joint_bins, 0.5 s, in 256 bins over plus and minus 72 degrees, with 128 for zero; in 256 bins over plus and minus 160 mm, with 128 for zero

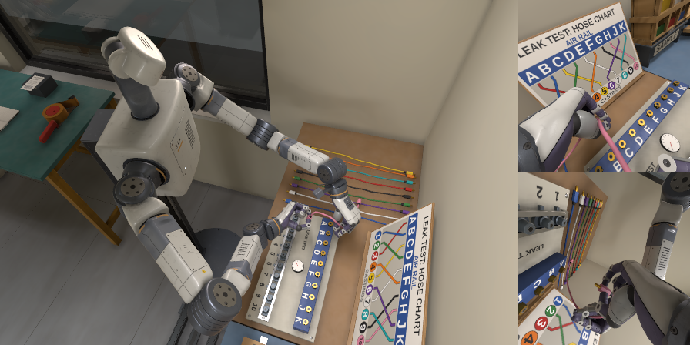R joints 78 45 -126 117 131 44 -135, 530 -75 163, 96 7 -28, -7 100 0, 0, tips 18 37 103, 21 58 109, 6 46 62, -10 44 56, -22 42 51. L joints 46 0 -41 67 44 -64 12, 618 -111 139, -20 -32 -93, -84 54 0, 0, tips 13 -40 125, 18 -48 125, 6 -45 63, -10 -43 56, -22 -41 51. Torso joints 850. Base. Camera 506 -632 1203, -15 57 -81, 99 14 -8

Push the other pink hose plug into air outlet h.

128 128 128 128 128 128 128 1 128 128 128 128 128 128 128 128 128 128 128 128 128 128 128 128 128 128 128 128 128 128 0 128 128 128 128 128 128 128 128 128 128 128 128 128 128 128 128 128 128 127
